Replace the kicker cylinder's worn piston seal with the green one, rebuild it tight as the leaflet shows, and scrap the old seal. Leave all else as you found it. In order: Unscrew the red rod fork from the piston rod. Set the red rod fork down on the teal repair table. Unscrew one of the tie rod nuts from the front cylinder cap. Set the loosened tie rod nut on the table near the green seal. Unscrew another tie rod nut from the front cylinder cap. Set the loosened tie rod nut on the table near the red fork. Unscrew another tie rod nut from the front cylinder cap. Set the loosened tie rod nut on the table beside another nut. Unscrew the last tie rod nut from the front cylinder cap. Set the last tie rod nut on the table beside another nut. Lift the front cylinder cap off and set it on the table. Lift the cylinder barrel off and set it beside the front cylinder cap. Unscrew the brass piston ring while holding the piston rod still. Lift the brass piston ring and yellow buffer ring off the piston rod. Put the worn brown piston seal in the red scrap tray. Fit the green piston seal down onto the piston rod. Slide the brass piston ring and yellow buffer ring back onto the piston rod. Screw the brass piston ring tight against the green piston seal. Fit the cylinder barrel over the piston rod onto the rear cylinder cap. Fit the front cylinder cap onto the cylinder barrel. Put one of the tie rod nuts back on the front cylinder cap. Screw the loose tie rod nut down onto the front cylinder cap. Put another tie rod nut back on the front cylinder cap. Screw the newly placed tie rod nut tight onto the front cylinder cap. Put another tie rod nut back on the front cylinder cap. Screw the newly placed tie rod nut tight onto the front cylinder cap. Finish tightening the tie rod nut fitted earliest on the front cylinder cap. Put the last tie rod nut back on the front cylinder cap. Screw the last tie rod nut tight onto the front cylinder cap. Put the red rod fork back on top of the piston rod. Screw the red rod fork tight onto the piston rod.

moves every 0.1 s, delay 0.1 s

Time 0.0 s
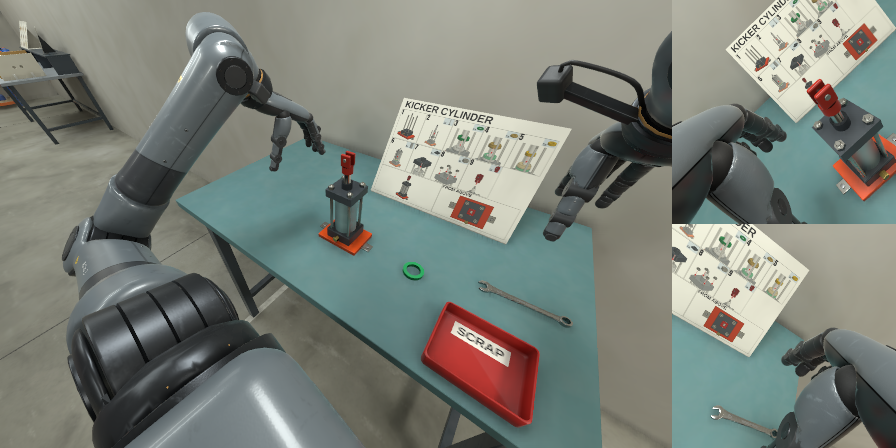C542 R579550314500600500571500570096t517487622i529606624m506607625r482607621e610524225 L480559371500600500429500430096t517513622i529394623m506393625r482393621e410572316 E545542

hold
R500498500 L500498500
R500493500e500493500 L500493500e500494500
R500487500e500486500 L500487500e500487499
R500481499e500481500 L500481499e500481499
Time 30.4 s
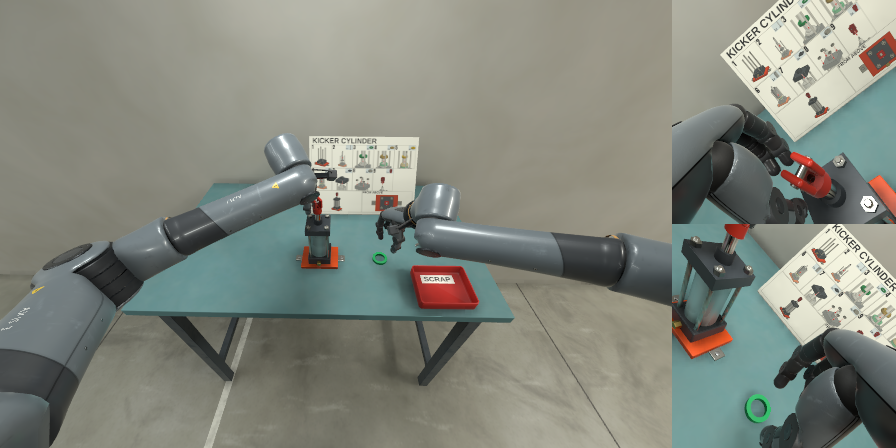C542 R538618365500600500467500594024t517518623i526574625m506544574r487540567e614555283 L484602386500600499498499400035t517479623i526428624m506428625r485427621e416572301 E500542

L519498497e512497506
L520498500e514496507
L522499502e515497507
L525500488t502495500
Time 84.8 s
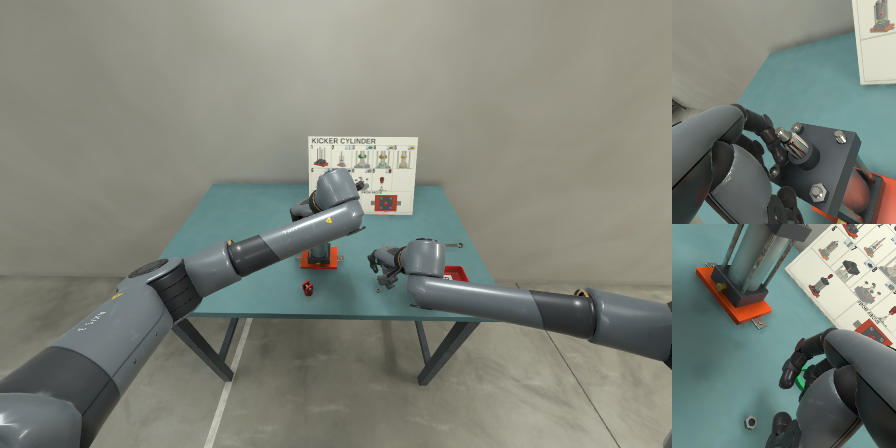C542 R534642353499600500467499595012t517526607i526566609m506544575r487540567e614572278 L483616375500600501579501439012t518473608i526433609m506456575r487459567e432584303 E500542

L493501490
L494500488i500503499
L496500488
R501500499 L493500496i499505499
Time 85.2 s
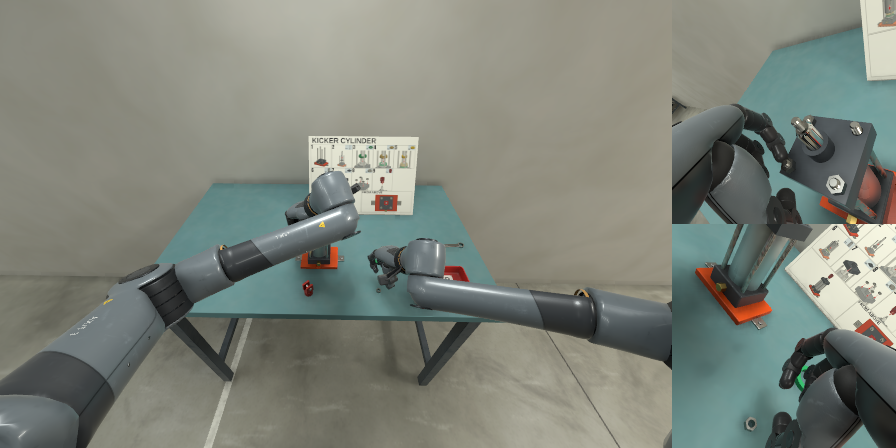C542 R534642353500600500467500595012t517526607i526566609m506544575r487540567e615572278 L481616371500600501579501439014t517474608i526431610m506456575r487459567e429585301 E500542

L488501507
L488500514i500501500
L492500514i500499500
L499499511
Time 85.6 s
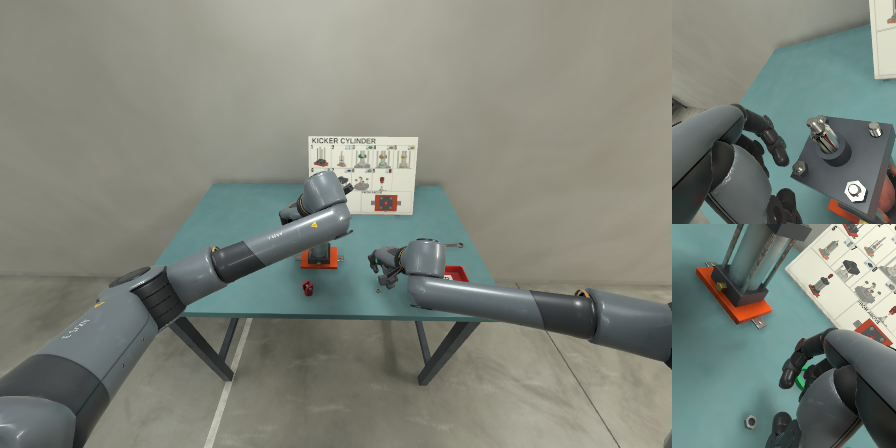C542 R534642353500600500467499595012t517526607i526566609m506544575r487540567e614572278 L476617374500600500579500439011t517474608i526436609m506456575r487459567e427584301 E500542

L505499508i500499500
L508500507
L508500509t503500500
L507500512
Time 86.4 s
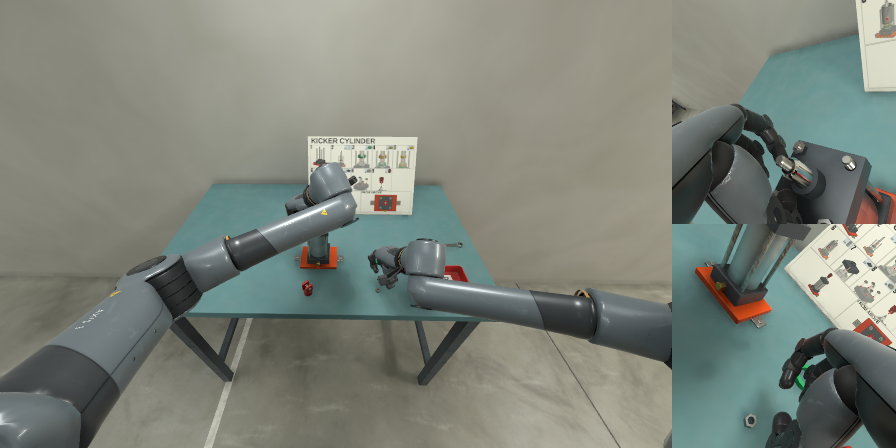C542 R534642353499600500467500595012t517526607i526566609m506544575r487540567e614572278 L481617379500600500579500439012t519474607i526434609m506456575r487459567e434582303 E500542

L506499484e497502498
L501499488
L496500492t499501500
L493501493
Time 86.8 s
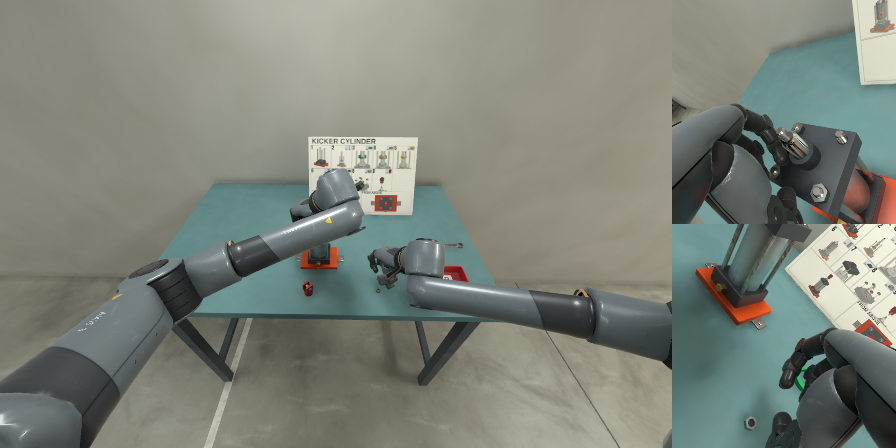C542 R534642353500600500467499595012t517526607i526566609m506544575r487540567e614572278 L483617375500600501579501439012t518473608i526433609m506456575r487459567e432584303 E500542

R500500499 L493501490
R500499498 L494500487
L496500488i500504499
L494500496
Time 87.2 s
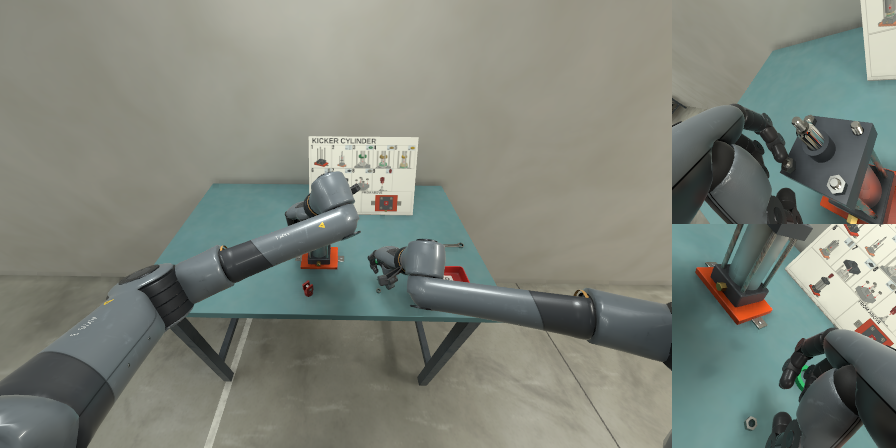C542 R534642353500600500467500595012t517526607i526566609m506544575r487540567e615572278 L480617371500600501579501439014t517474607i526431610m506456575r487459567e429586300 E500542

L489500507i500503499
L490500509i500501500
L495500505i500499500
hold
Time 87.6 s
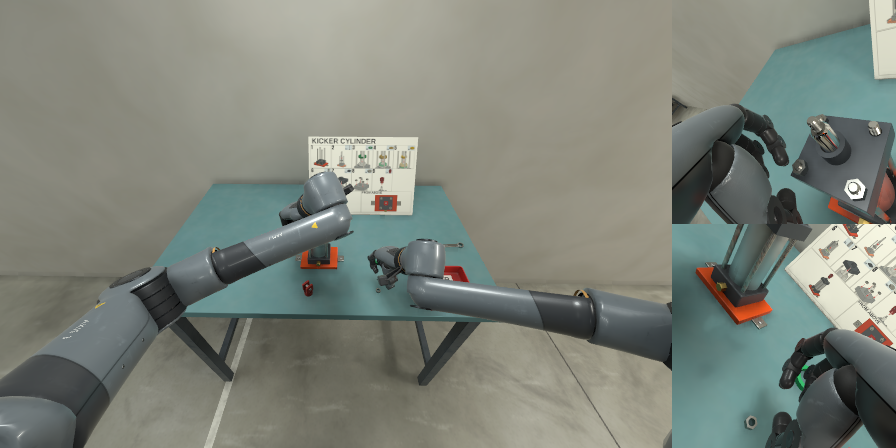C542 R534642353500600500467500595012t517526607i526566609m506544575r487540567e614572278 L477617372500600500579500439012t517474607i526435609m506456575r487459567e427585300 E500542

L500499499
hold
hold
L506500506
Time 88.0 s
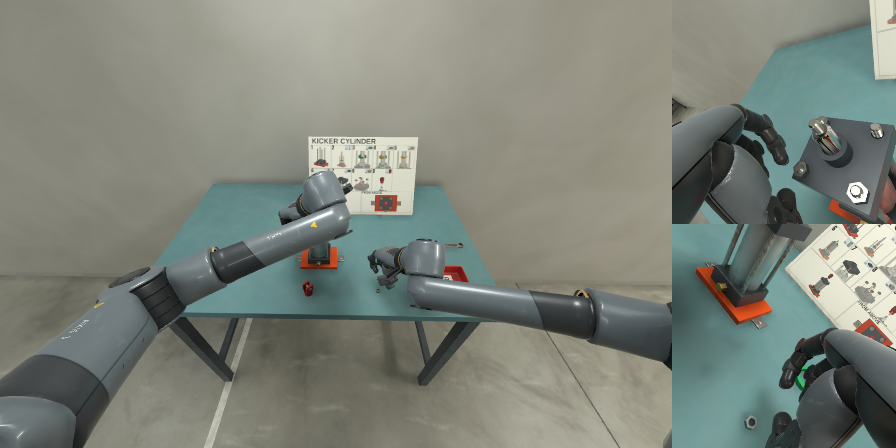C542 R534642353500600500467499595012t517526607i526566609m506544575r487540567e614572278 L477617372500600501579501439012t517474607i526434609m506456575r487459567e427585300 E500542

L512500511
L518499508
L518499501
L506500492
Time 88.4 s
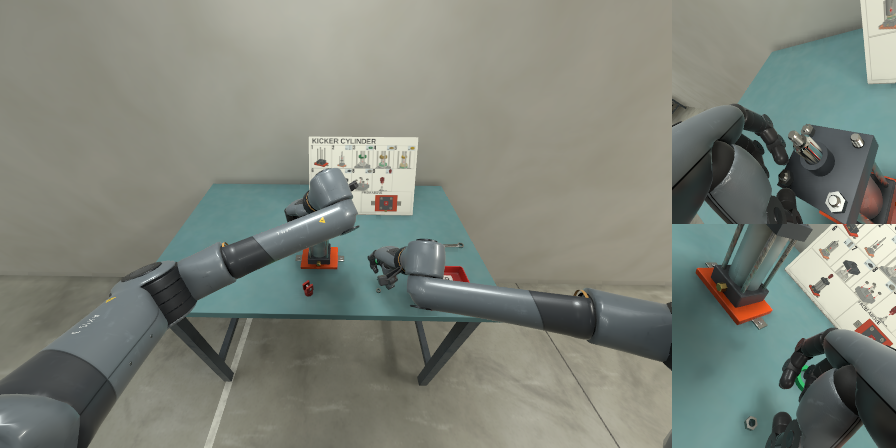C542 R534642353500600500467500595012t517526607i526566609m506544575r487540567e614572278 L482617375500600500579500439012t517474607i526434609m506456575r487459567e433584302 E500542

L491500487
L482501488i500501500e481503494
R498498498 L479501490
L483498502i500504499
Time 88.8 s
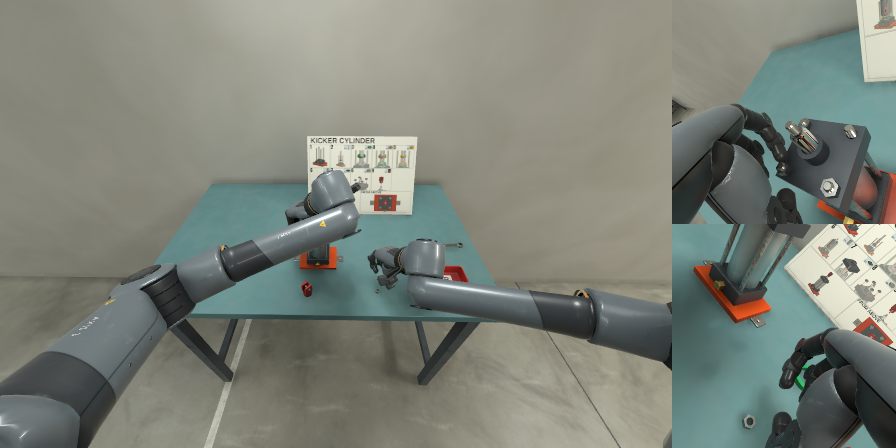C542 R534642353499600500467500595012t517526607i526566609m506544575r487540567e614572278 L479617371500600500579501439013t517474607i526432609m506456575r487459567e427585300 E500542

L489498515i500501500
L502500520
L513501518
R501500500 L517500512
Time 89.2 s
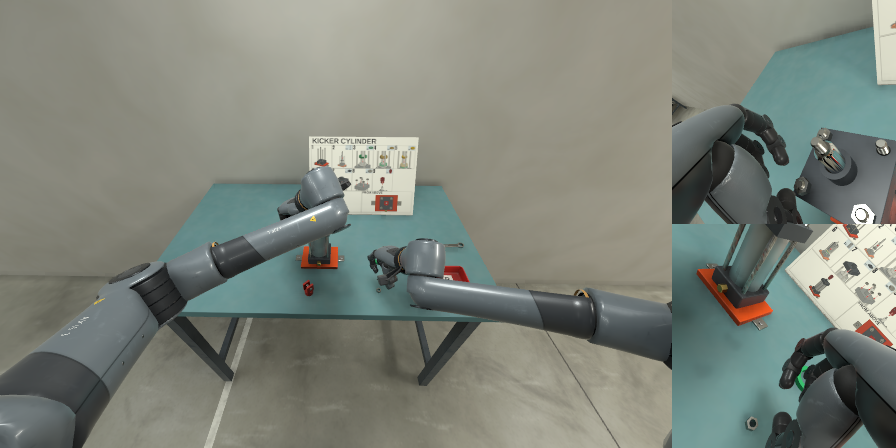C542 R534642353500600500468499595012t517526607i526566609m506544575r487540567e614572278 L477616377499600500579500439012t513474607i526434609m506456575r487459567e430583302 E500542

L518500507t505499500
L518501499t507498499
R502502502 L513503487t504499500
R499500499 L499501480t502500500
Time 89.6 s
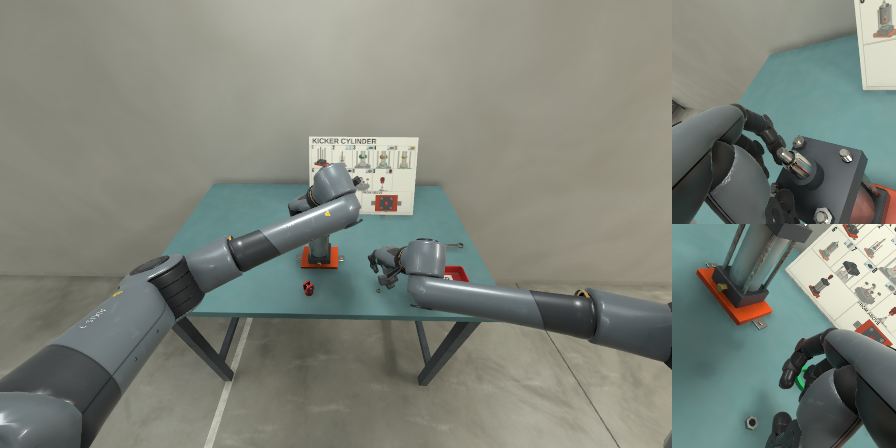C542 R534642353499600500467500595012t517526607i526566609m506544575r487540567e614572277 L483616377500600500579500439012t516473607i526434609m506456575r487459567e434583302 E500542

L487499481e482505493
R498499499 L482499488t499500500
R498499500 L479501491
L484499502i500504498
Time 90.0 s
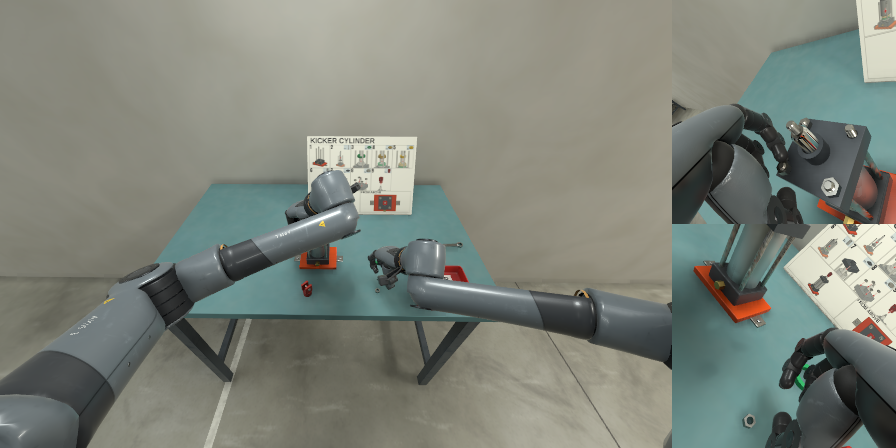C542 R534642353499600500467500595012t517526607i526566609m506544575r487540567e614572278 L479617371500600501579501439013t517473607i526433610m506456575r487459567e427585300 E500542

L489498515i500501499
L502499520
R502501500 L513500518
L517500511
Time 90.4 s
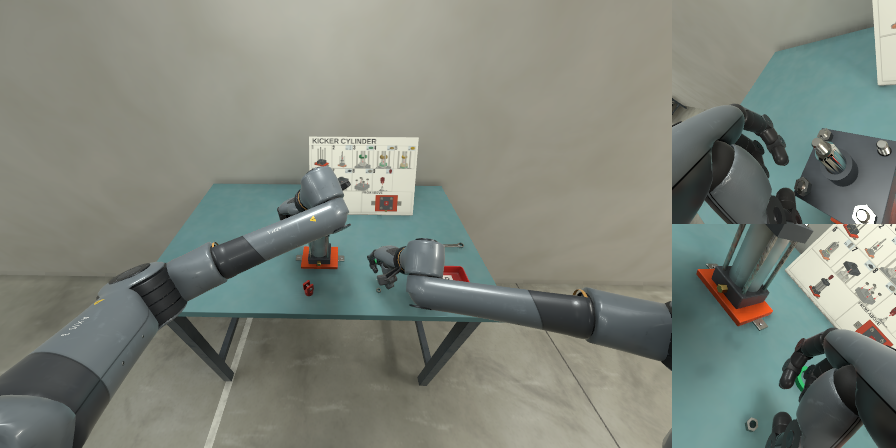C542 R534642353500600500467499595012t517526607i526566609m506544575r487540567e614572278 L477616377499600500579500439012t513473607i526435608m506456575r487459567e430583302 E500542

L519500507t505500500
R503502502 L520502499t507499500i500499501
L514504488t505499500
R500500500 L500501481t502500500
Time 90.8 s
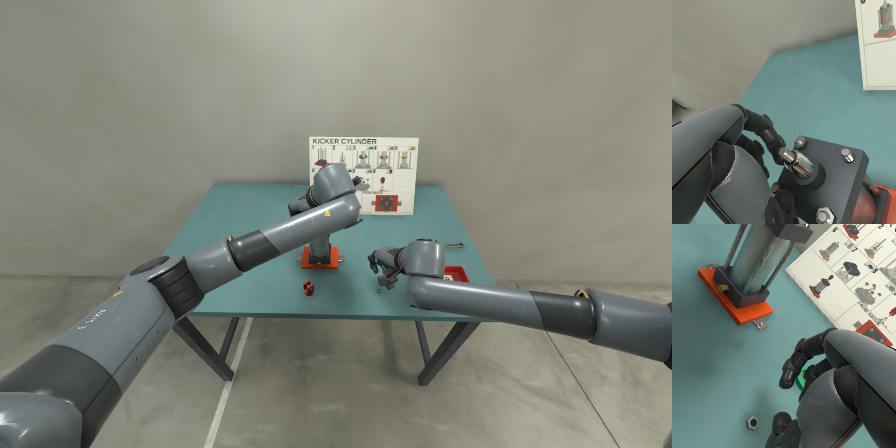C542 R534642352499600500468500595012t517526607i526566609m506544575r487540567e614572277 L483616377500600500579500439012t516473607i526434609m506456575r487459567e434583303 E500542

L487498481e482504494
R497498499 L481499487
R497499500 L479502491i500505498
L484499504i500504498
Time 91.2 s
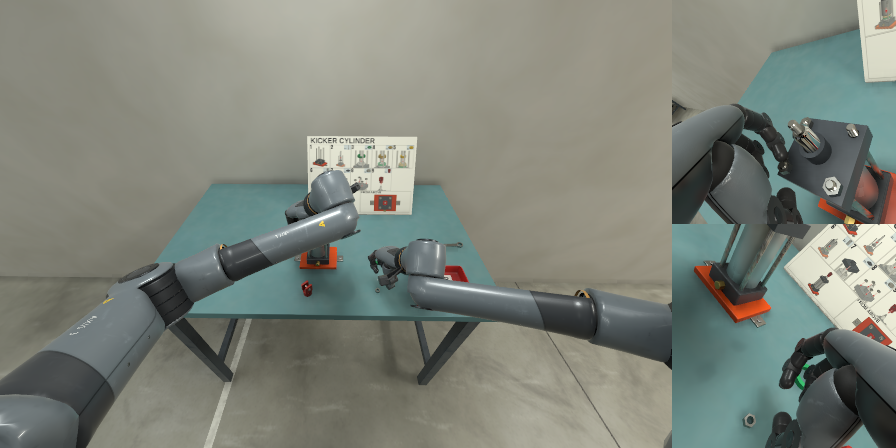C542 R534642353499600500467500595012t517526607i526566609m506544575r487540567e614572278 L479616371500600501579501439013t518473607i526432610m506456575r487459567e427585300 E500542

L490498516
L502498520
R502501500 L513500517i500500501
L517500511
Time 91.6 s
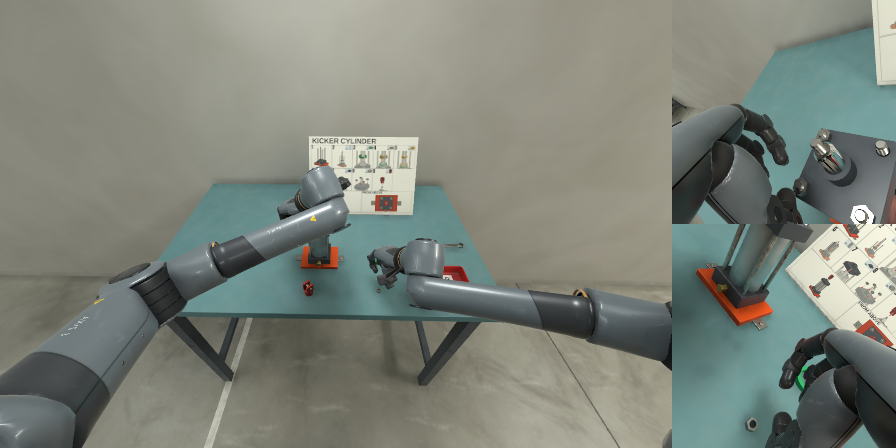C542 R534642353500600500467499595012t517526607i526566609m506544575r487540567e614572278 L476616377499600500579500439012t513474607i526434608m506456575r487459567e430583302 E500542

L519500507
R503501502 L520502499t509499500
L514504488
R500500500 L499501481t501500500
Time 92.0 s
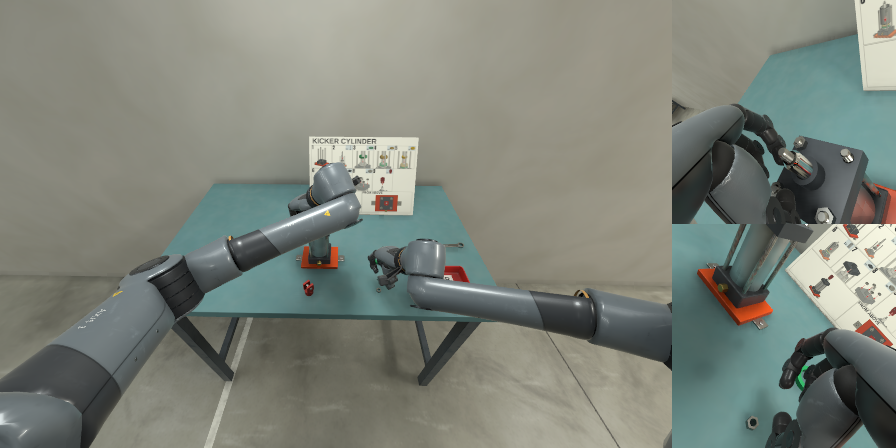C542 R534642352499600500468500595012t517526607i526566609m506544575r487540567e614572277 L483616377500600500579500439012t518474608i526434609m506456575r487459567e434583303 E500542

R497498498 L487498481t499500500
R497499499 L482499487e481502494
R498499499 L479502490i500504498
R497499499 L486499497i500504498
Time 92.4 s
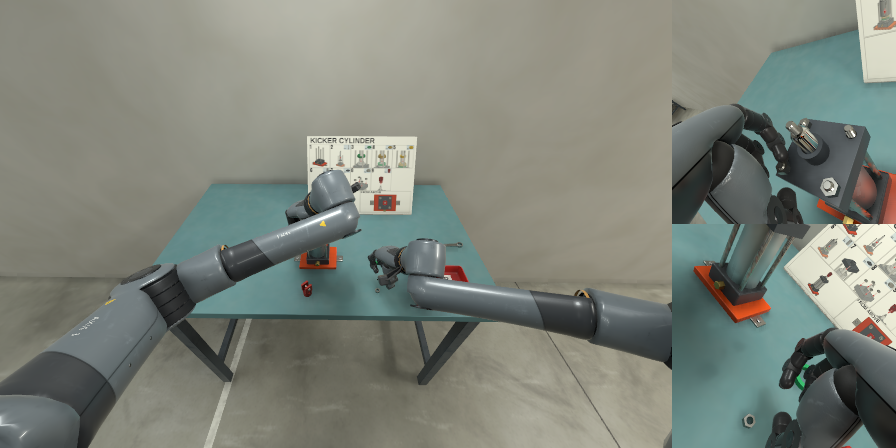C542 R534642353499600500467500595012t517526607i526566609m506544575r487540567e614572278 L479616371500600501579501439013t517473608i526432610m506456575r487459567e427585300 E500542

R499499499 L494499504i500501499
L500500506
R503501501 L503500504
hold
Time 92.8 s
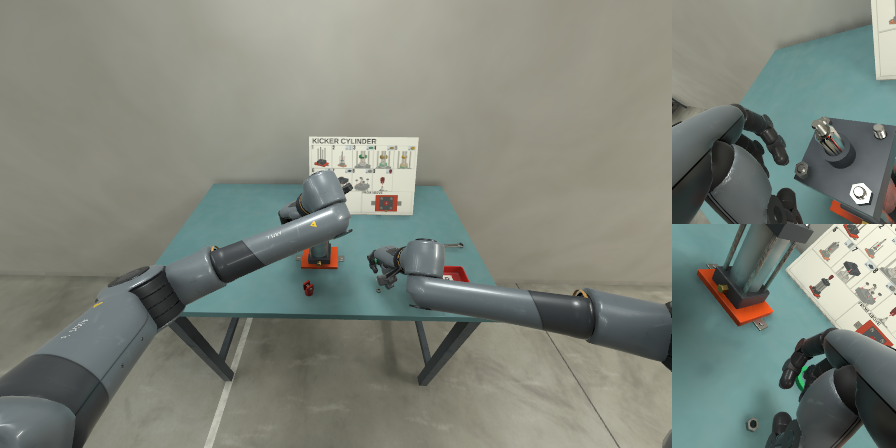C542 R534642353500600500467500595012t517526607i526566609m506544575r487540567e614572278 L477616373500600500579500439012t517473608i526434609m506456575r487459567e427585300 E500542

hold
L499500499
hold
L501501501
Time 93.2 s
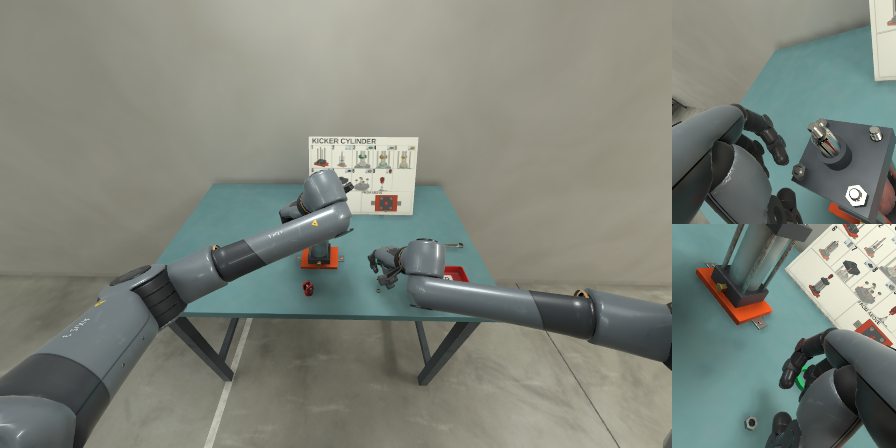C542 R534642353500600500467499595012t517526607i526566609m506544575r487540567e614572278 L477616373500600501579500439012t517473608i526434609m506456575r487459567e427585301 E500542

L506500505
L511500508
L515500506
L516499501
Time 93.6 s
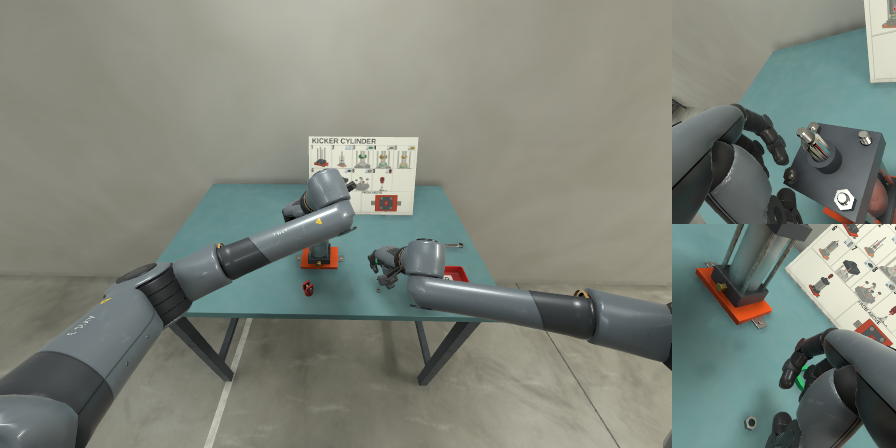C542 R534642353500600500467499595012t517526607i526566609m506544575r487540567e614572278 L480617375500600500579500439012t517473608i526434609m506456575r487459567e432584302 E500542

L505499493
L491500488
L483500488
R498498498 L481500491
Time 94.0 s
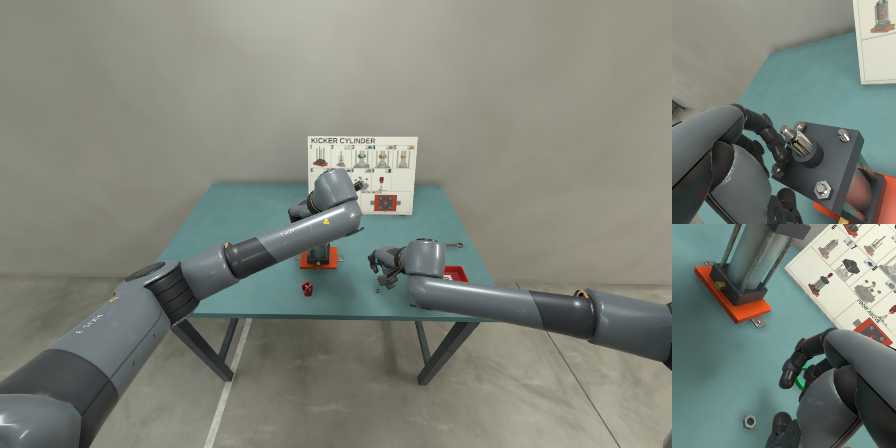C542 R534642353499600500467500595012t517526607i526566609m506544575r487540567e614572277 L480617372499600500579501439014t517473608i526431610m506456575r487459567e428585300 E500542

R498498498 L485498503i500503499
R500500500 L490499515i500501500
R502501501 L503500520
L512500517i500499500e515490509
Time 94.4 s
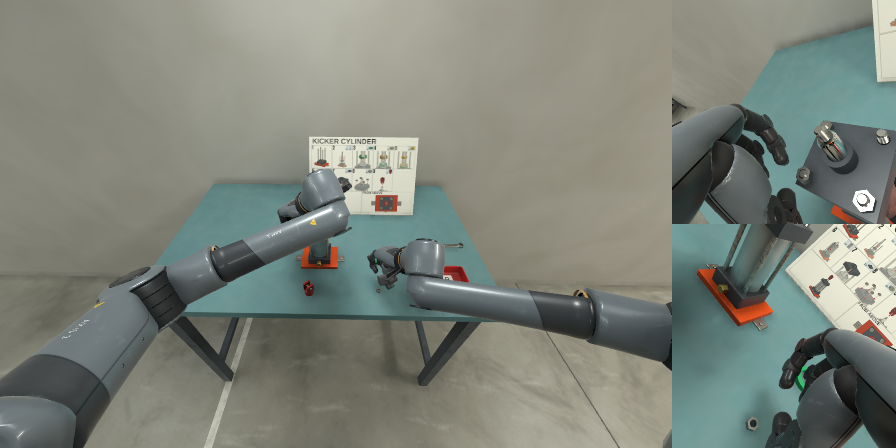C542 R534642353500600500468499595012t517526607i526566609m506544575r487540567e614572278 L476616376500600500579500439012t517474608i526435609m506456575r487459567e429584302 E500542

L516499511
L518500507t505499499
L517502499
L512503488t503499499
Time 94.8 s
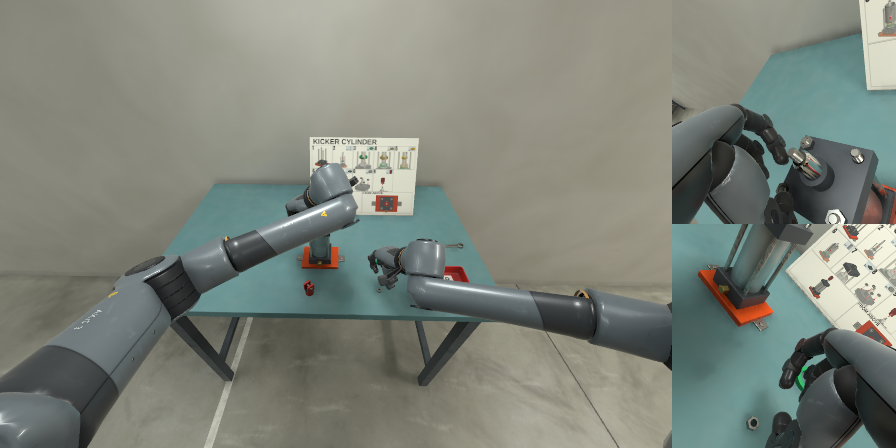C541 R534642353500600501467499595012t517526607i526566609m506544575r487540567e614572278 L482616379500600500579500439012t516474607i526434609m506456575r487459567e434582304 E500542

L498500481t502500500
L487499481t501500501
R498499499 L483500488
L484501493i500504499
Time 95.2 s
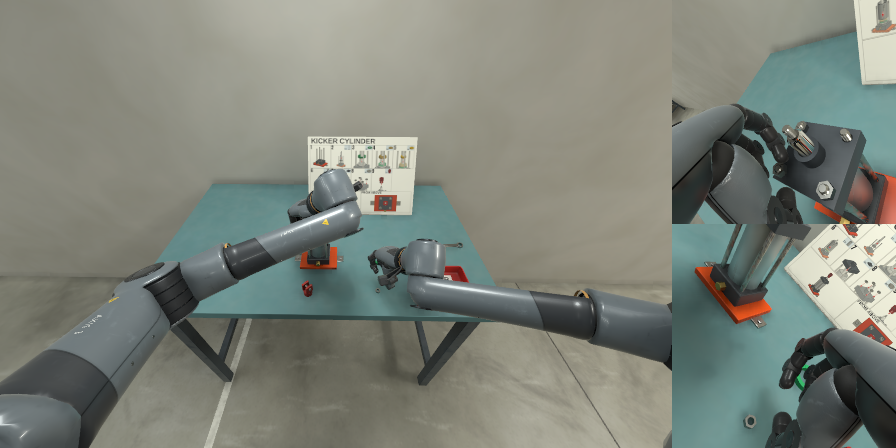C542 R534642353500600500467499595012t517526607i526566609m506544575r487540567e614572278 L481616372500600501579501439013t518473607i526431609m506456575r487459567e429585301 E500542

L490500500
L495499505i500501500
L499499505
R501500500
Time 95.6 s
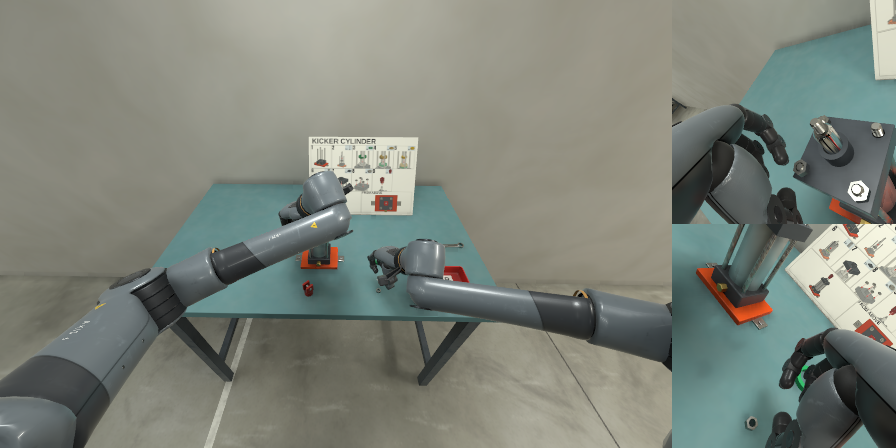C542 R534642353500600500467499595012t517526607i526566609m506544575r487540567e614572278 L477616373500600500579500439012t517473608i526434609m506456575r487459567e427585300 E500542

L501500500
hold
hold
hold
L497499505
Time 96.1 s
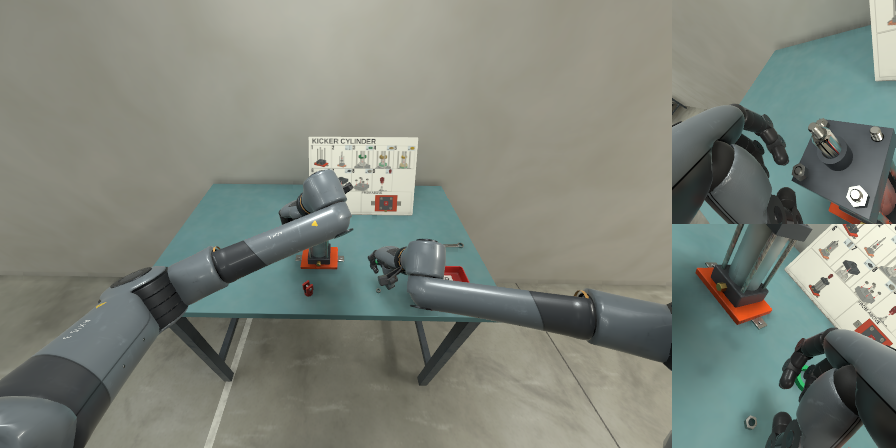C542 R534642353500600500467499595012t517526607i526566609m506544575r487540567e614572278 L477616373500600500579500439012t518473608i526434609m506456575r487459567e427585300 E500542

L496498510
L502499513
L511500514
L516500512e515492508
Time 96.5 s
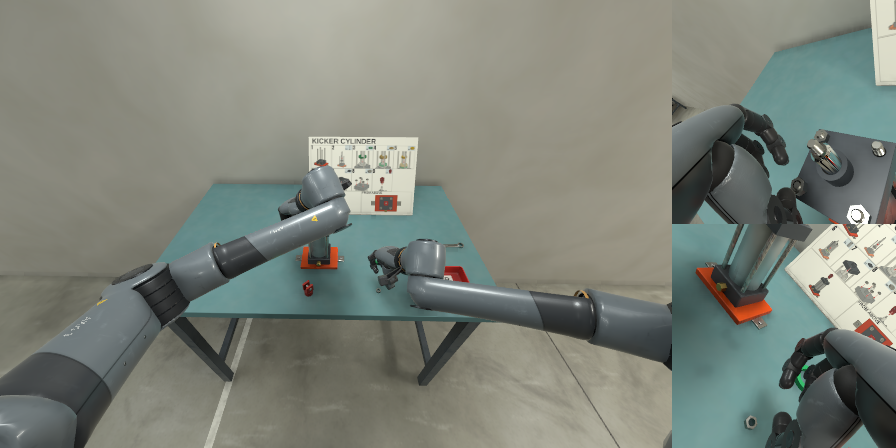C541 R534642353500600500467499595012t517526607i526566609m506544575r487540567e615572278 L477616377500600500579500439012t514474608i526434609m506456575r487459567e431584302 E500542

L518500508t504499499
L514502498t504498499
L510502485
L498500480t501500500
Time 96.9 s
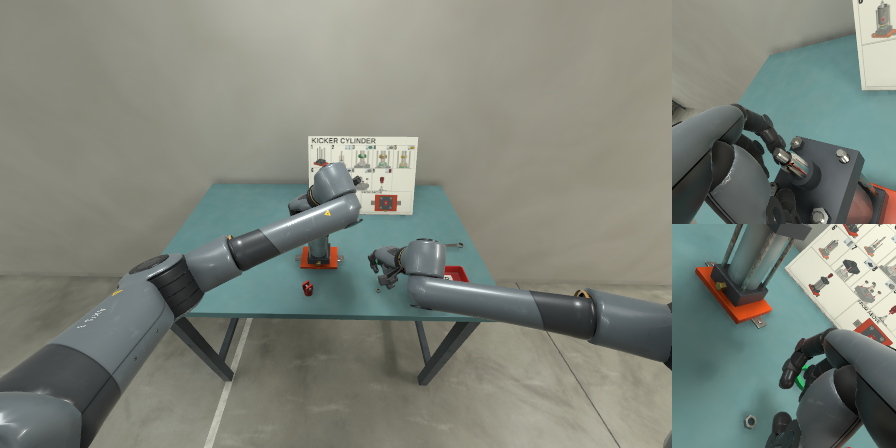C542 R534642353499600500467500595012t517526607i526566609m506544575r487540567e614572277 L483616377500600500579500439012t517473607i526434609m506456575r487459567e433583303 E500542

L488499482
R499500500 L483500488
L483501491
R498499499 L489499499i500503499
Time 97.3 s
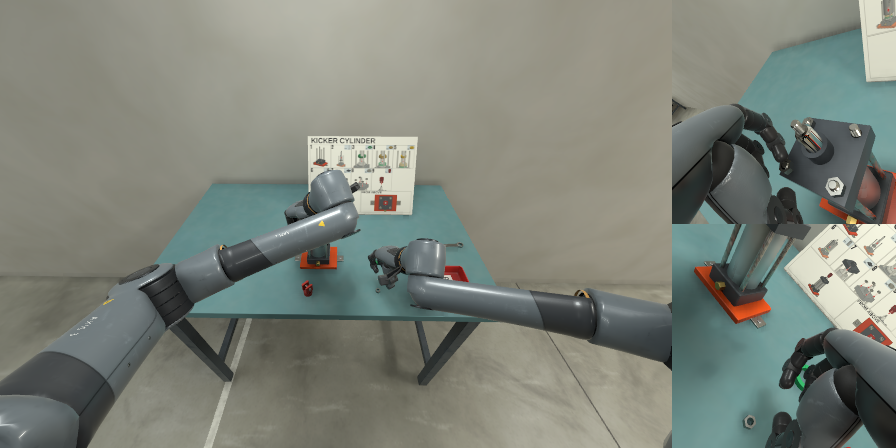C542 R534642353499600500467500595012t517526607i526566609m506544575r487540567e614572278 L479616371500600501579501439012t518473607i526433609m506456575r487459567e427586300 E500542

L495499505i500501500
R501500500 L500500506
R502500500 Li500499500
hold
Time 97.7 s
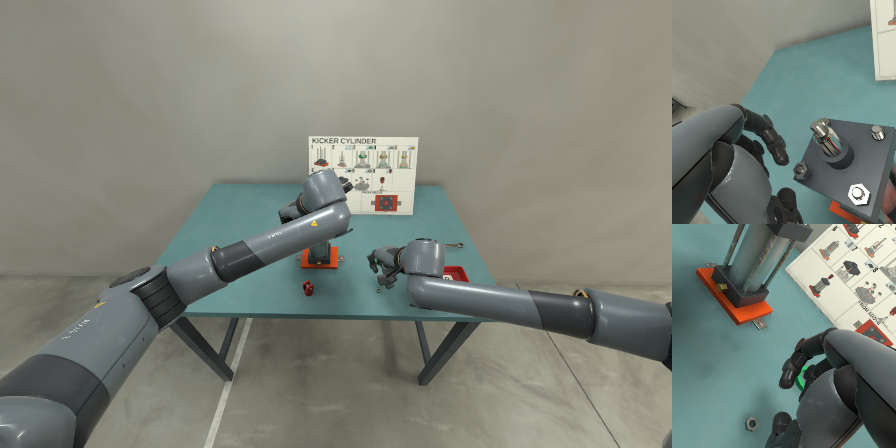C542 R534642353500600500467500595012t517526607i526566609m506544575r487540567e614572278 L477616373500600500579500439012t518473607i526435609m506456575r487459567e427585300 E500542

hold
hold
hold
L506500505500501500500
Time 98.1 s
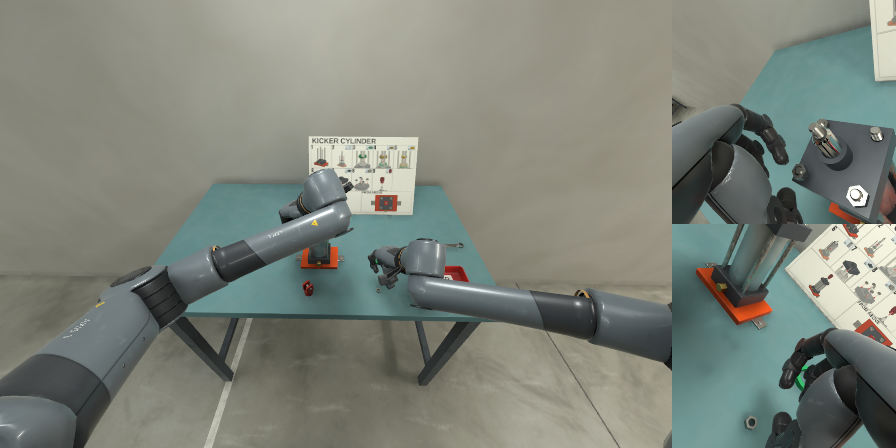C542 R534642353500600500467499595012t517526607i526566609m506544575r487540567e615572278 L477616373500600500579500439012t518473607i526434609m506456575r487459567e427585301 E500542

L510500509500504500500
L508500507500511500500
L502500503500516500500e487495499
L498499501500512500500
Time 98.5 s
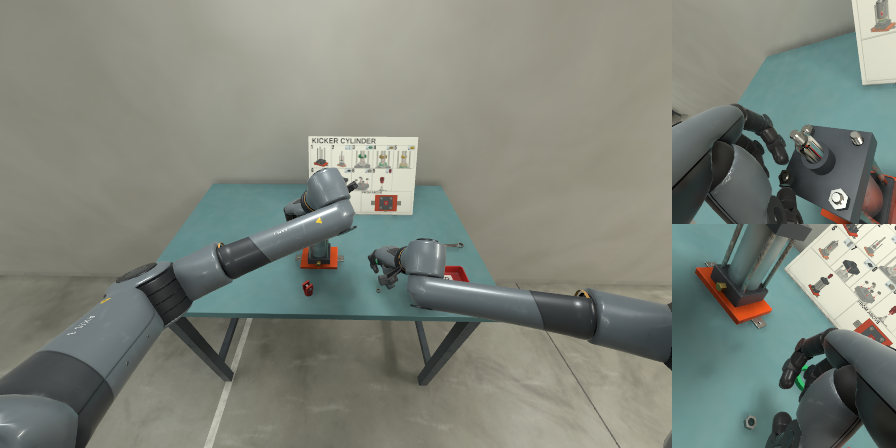C542 R534642353499600500467499595012t517526607i526566609m506544575r487540567e614572278 L480616375500600500572500430012t518473607i526434609m506456575r487459567e426583301 E500542

L497499501
L499500501500501500500
L501500501500501500500
hold
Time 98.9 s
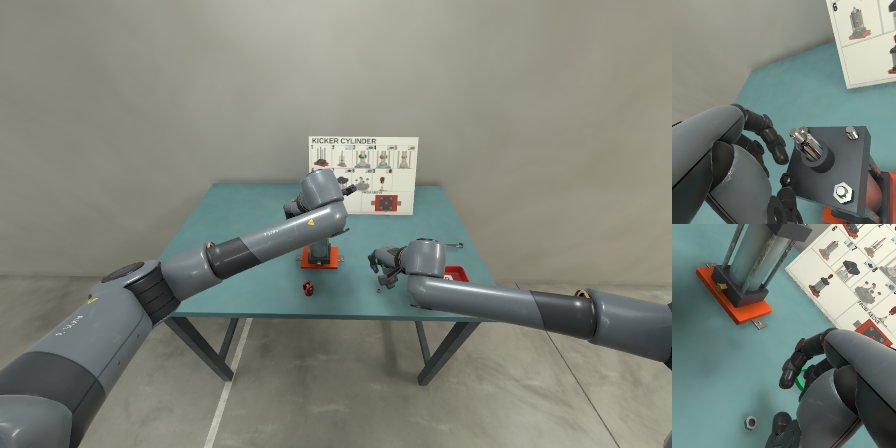C542 R534642353500600500467499595012t517526607i526566609m506544575r487540567e615572278 L479616376500600500566501425012t518473607i526434609m506456575r487459567e425583301 E500542

hold
hold
hold
Lt500495500i500505500
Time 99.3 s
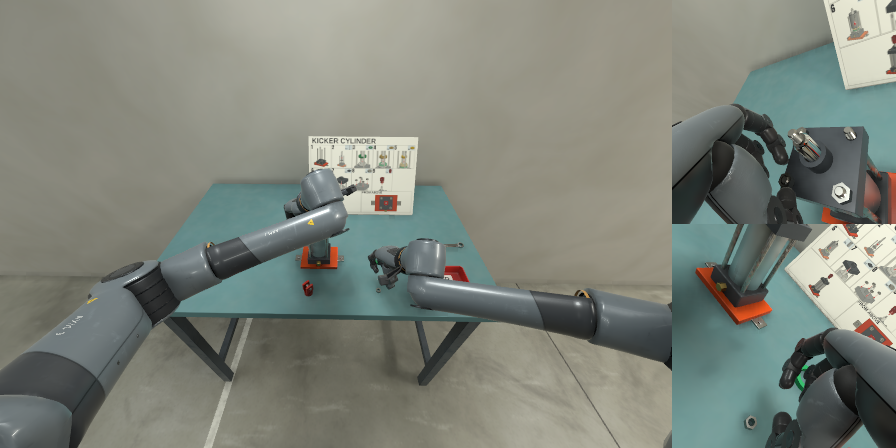C542 R534642353500600500467499595012t517526607i526566609m506544575r487540567e615572278 L480616376500600500566500425012t518473607i526434609m506456575r487459567e425583301 E500542

hold
hold
Li500505500
Lt500504500i500505500
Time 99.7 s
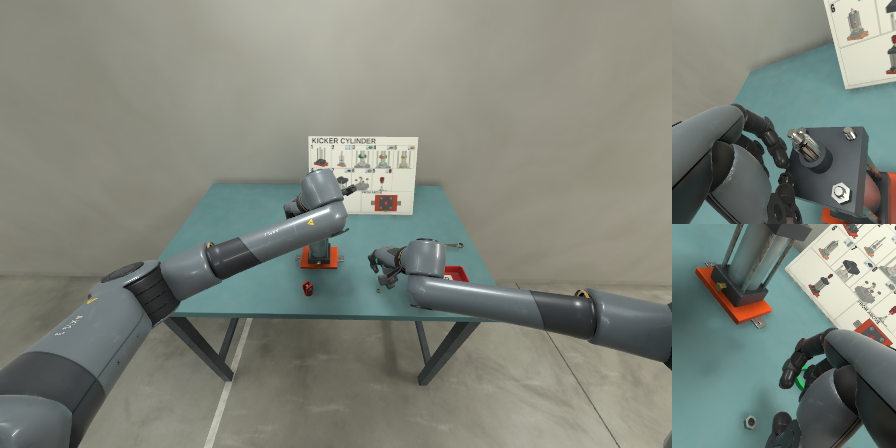C542 R534642353500600500467499595012t517526607i526566609m506544575r487540567e614572278 L479616376500600500566500425006t518469608i525439609m506456575r487459567e425583301 E500542

Li500505500
Li500505500
Li500505500
Li500501500
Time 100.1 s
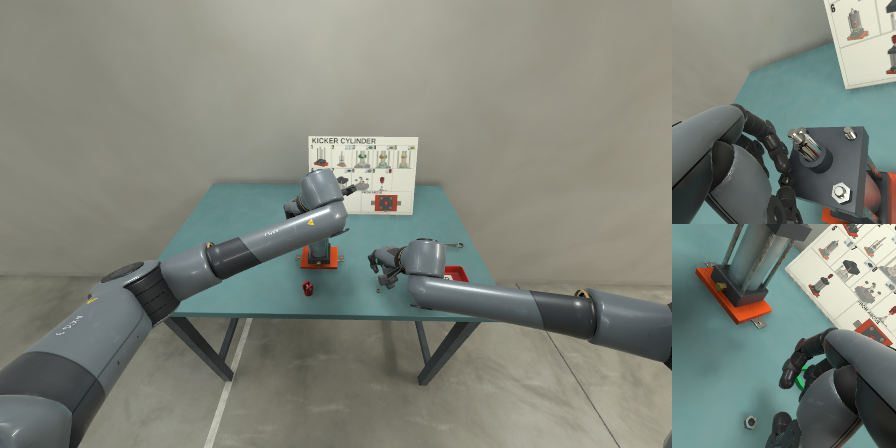C542 R534642353500600500467499595012t517526607i526566609m506544575r487540567e614572278 L479616376500600500566500425006t518473608i525444609m506456575r487459567e425583301 E500542

Lt500497499i500501498m500500499
L500500499t500495498i500503497m500500497r500500497
Lt500492497i499506496
Lt500495498i499505497m500500497r500500497
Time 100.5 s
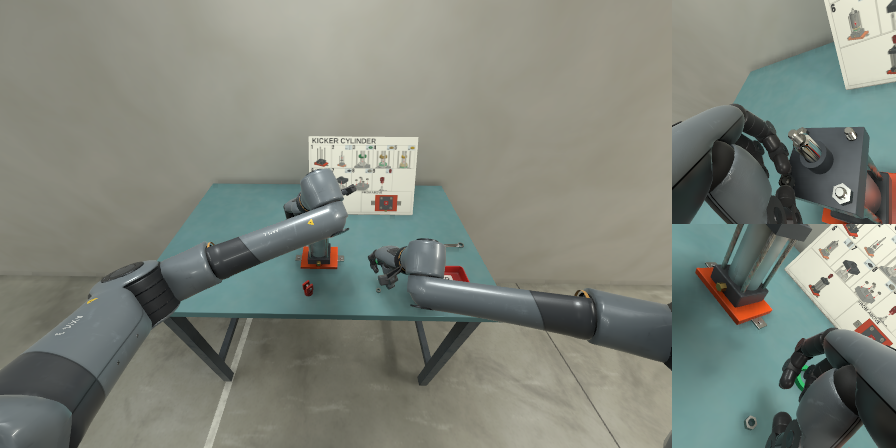C542 R534642353500600500467500595012t517526607i526566609m506544575r487540567e614572278 L479616376500600500566500425003t518470606i525445608m506456573r487459565e425583301 E500542

Lt500498500i499505498m500500497r500500497
Li499504499m500500497r500500497
Lt500499500m500500497r500500497
Li500504498m500500497r500500497
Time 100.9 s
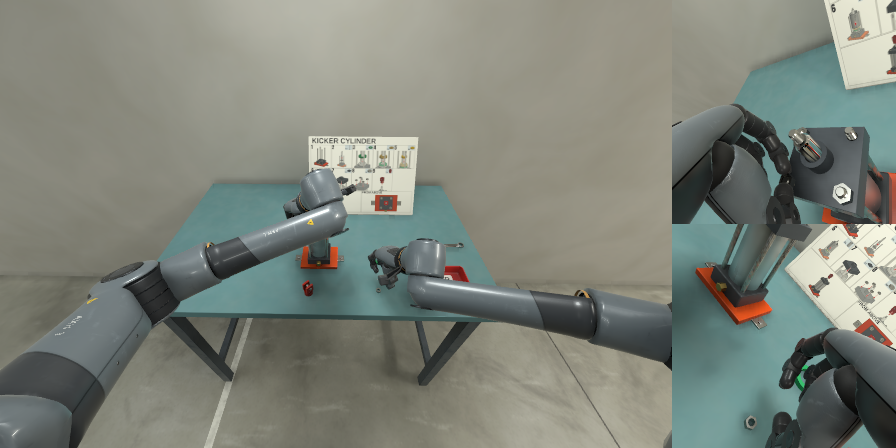C542 R534642353500600500467499595012t517526607i526566609m506544575r487540567e614572278 L479616376500600500566500425002t517469607i525445609m506456570r487459561e425583301 E500542

Lt501497499i500505497m500500497
Li500506497m500500497r500499498
L500501499500496500500t501495498i500507496m500500497r500499498
L500500499500490500500
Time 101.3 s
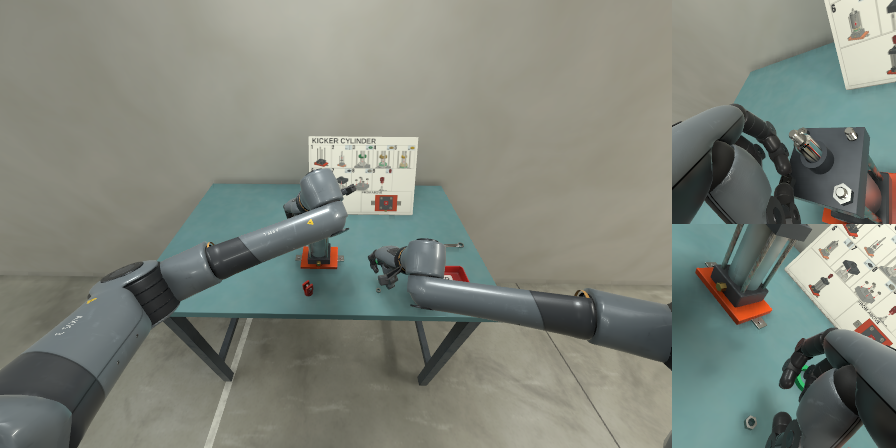C542 R534642353500600500467499595012t517526607i526566609m506544575r487540567e614572278 L479616376500600500566500425002t518469607i525445609m506456566r487459558e426583301 E500542

L501500499500483500500t500494498i499508495m500499498r500499499
L501500499500476500500r500499499
L502500499500473500500e518483512
R500500500 L501501499500472500500e509460518
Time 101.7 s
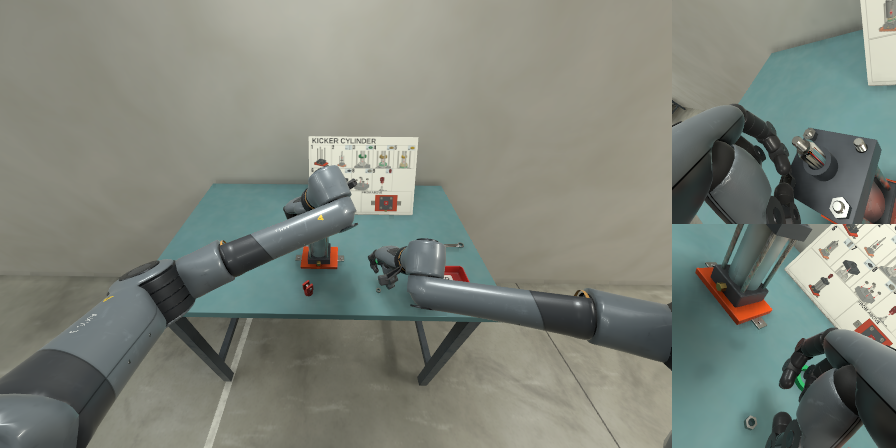C542 R534642353500600500467499595012t517526607i526566609m506544575r487540567e614572278 L480616376500600500585500447002t517469607i525445609m506455564r486457557e433581304 E500542

L500500499500474500500e508455517
L500500499500475500500e512461513
L499498499500480500500e512472509
L499495500500488500500e508482505
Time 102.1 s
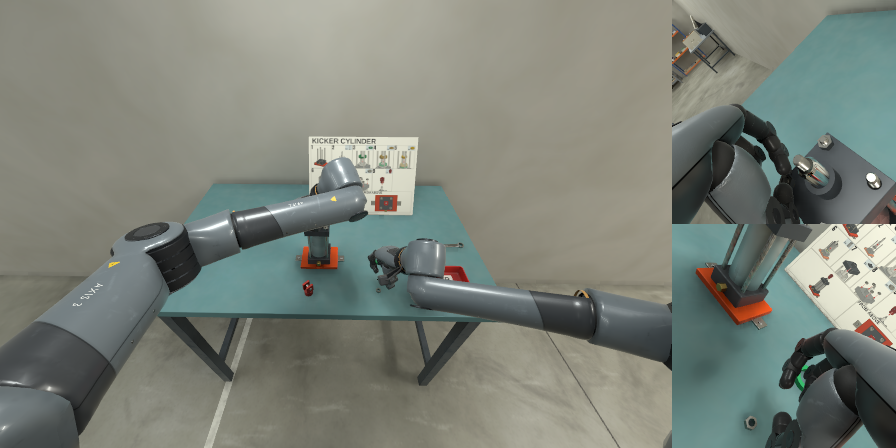C542 R534642353500600500467499595012t517526607i526566609m506544575r487540567e614572278 L480615375500600501598500482002t517469607i525445609m506455564r486457557e438565310 E500542

L499492500500493500500e504485503
L500492499500495500500t502495498i500506496e503487502
L500493500500497500500t502498499i500504498e502491501
Li500503498m500500501
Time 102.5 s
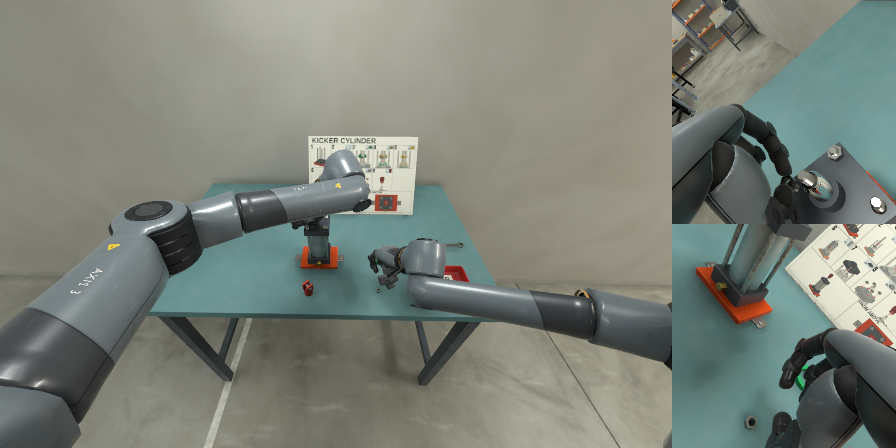C542 R534642353500600500467499595012t517526607i526566609m506544575r487540567e614572278 L480613375500600501600500493003t517469607i525446609m506455564r486457557e439559311 E500542

Lm500501501r500500501
Lm500501502
Lr500501502
L498497499
